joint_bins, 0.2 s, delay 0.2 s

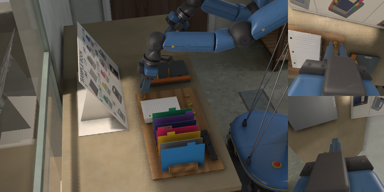R joints -6 7 110 0 -77 -86, 604 -162 109, 64 6 -77, 77 1 64, 0. L joints -9 47 46 -2 -78 9, 740 123 66, 26 0 -97, 0 -100 0, 20. Torso joints 658. Base. Camera 877 1413 1109, -8 -76 -64, -99 14 -5

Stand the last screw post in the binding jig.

128 128 128 128 128 128 0 128 128 125 128 130 128 55 128 128 128 128
